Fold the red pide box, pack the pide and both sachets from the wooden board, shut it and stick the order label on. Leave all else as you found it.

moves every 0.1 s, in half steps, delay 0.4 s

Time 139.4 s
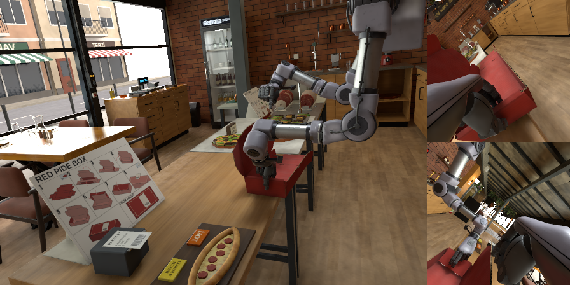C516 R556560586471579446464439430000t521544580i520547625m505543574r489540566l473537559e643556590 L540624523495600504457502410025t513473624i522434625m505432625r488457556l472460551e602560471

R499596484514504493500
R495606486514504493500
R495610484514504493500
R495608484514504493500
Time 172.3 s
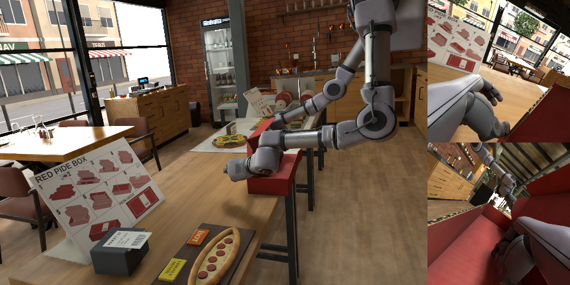C516 R556631576481589458461454420000t521544580i520547625m505543574r489540566l473537560e628550588 L516606524515553583598501482040t515479624i523423625m505423625r489460566l473462559e603555448

L494486554502512498500t504507500
L486490551t504503500
L478494551500502500500t504500500
L476498547t504497500
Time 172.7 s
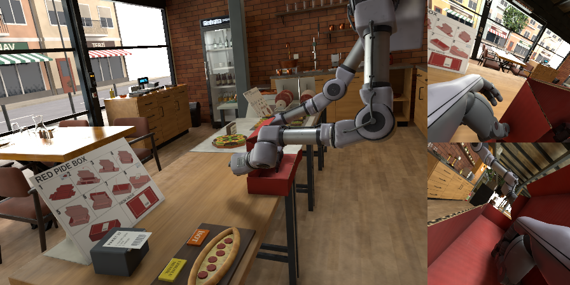C516 R556631576481589458461454420000t521544580i520547624m505543574r489540566l473537560e628550588 L520602531527554580595500468045t513484625i523423625m505423625r489460566l473462559e603555450

L481500531500500500500t503495500
Lt502494500
Lt501493500
Lt501492500
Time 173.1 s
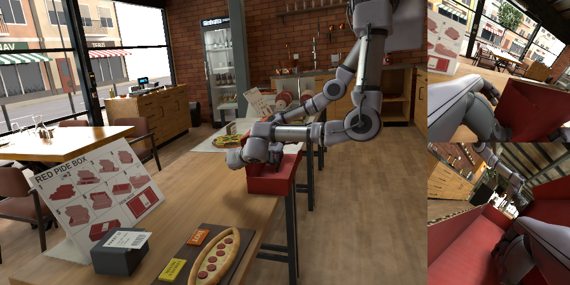C516 R556631576481589458461454420000t521544580i520547624m505543574r489540566l473537560e628550588 L517601540531553579593500464052t515490624i523423625m505423625r489460566l473462559e599558460

L500500502t501492500
L504500498t500492500
L517498475
L528498447t500493499
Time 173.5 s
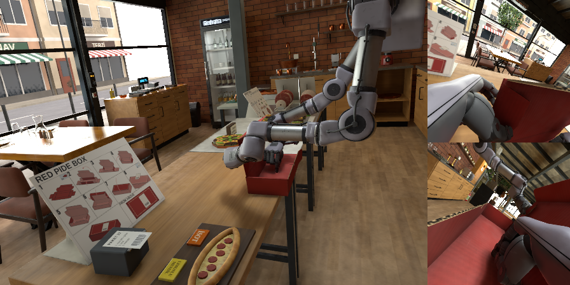C516 R556631576481589458461454420000t521544580i520547624m505543574r489540566l473537560e628550588 L516601543531553579593500464049t516488624i523423625m505423625r489460566l473462559e597558464

L523500427500494500500
L505500422500486500500
L487502418500478500500t499501500
L476502417496478502500t499504500
